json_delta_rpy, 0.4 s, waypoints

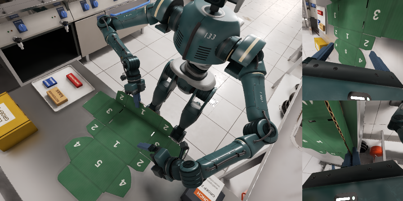R 389 -51 64, 24 51 -83, -94 -11 -33, 3. L 570 175 124, 2 -70 -71, 0 71 -70, 110. Base. Camera 798 281 806, -51 -33 -79, -67 73 13

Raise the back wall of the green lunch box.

{"right": {"position": {"x": 16.1, "y": 8.9, "z": 2.6}, "rotation": {"roll": -1.8, "pitch": 17.1, "yaw": -5.7}, "grip": 0.00}, "left": {"position": {"x": 0.0, "y": 0.0, "z": -0.2}}, "base": {"forward": -0.2, "left": 0.1, "turn_left": 0.0}}
